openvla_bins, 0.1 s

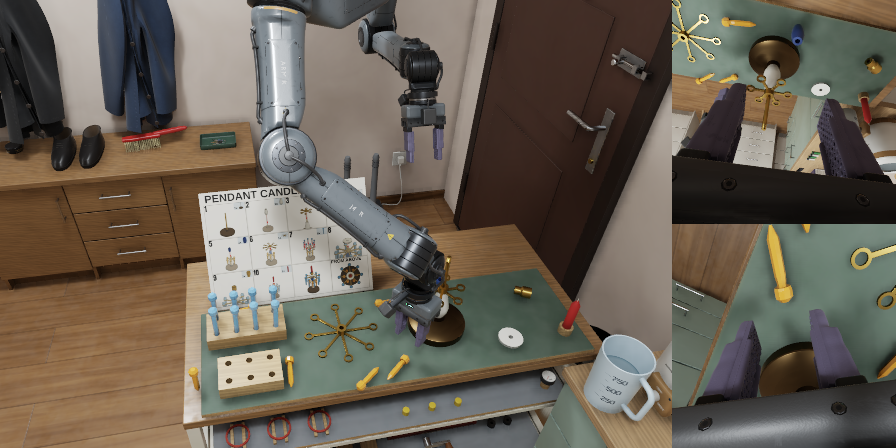R 164 241 1153, -3 79 61, -76 -42 50, 42. L 214 -165 1269, 7 96 26, 98 -12 17, 60. Base. Camera 1016, 2 -78 -63

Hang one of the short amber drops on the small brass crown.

128 136 134 130 128 126 114 128 128 128 128 128 128 163 128 128 128
